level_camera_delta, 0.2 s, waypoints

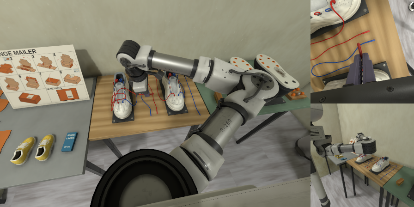R -38 456 394, 19 97 12, 2 12 -99, 4. Base. Head -9 54. Camera 619, 0 80 59, 100 0 0

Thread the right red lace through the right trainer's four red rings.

R519437513509490486496 B500500500
